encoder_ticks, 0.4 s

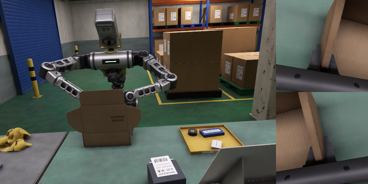R joints 91 28 -124 101 -117 54 87, 465 -118 24, 30 0 -95, 0 -100 0, 9. L joints 62 35 -85 102 -131 77 70, 469 122 30, 31 0 -95, 0 -100 0, 8. Torso joints 452. Base. Camera 1467 185 587, -95 -1 -30, 1 100 -5
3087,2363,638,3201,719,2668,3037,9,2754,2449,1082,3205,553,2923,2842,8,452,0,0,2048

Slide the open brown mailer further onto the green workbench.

3085,2362,638,3202,707,2664,3045,0,2751,2443,1077,3202,546,2924,2844,0,452,0,0,2048
